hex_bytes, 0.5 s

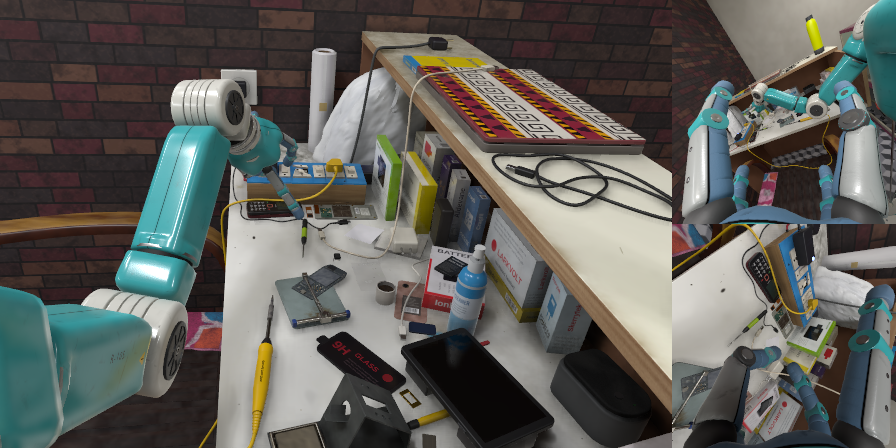R -67 358 779, 34 65 68, 83 -55 11, 14, tips 0 -13 123, 95 0 109, 0 14 123, -94 0 110. L -565 182 393, 97 7 22, 23 -31 -92, 126, tips 0 73 123, 73 0 123, 0 -73 123, -73 0 123. Camera 528, 3 51 86, 100 -7 0

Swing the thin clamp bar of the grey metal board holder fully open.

50E76A8D4A3143181EE46800800800800800800800800800800800800800800800800800800000800800800800800800800800800800800800
